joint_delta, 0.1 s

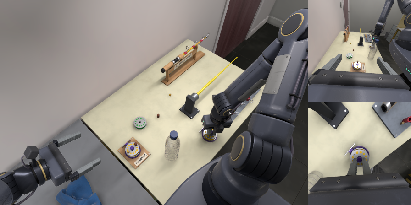R joints 65 40 20 134 72 -27 97, 233 -358 45, 0 0 -100, -66 -75 0, 15. L joints 7 41 -8 99 54 74 42, 456 87 277, -8 -93 -35, -100 8 2, 110. Torso joints 540. Base. Camera 122 108 882, 41 -40 -82, -73 -69 -2

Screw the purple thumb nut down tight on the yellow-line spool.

R514513515495495487588492 L500500500500500500501500 B500500500
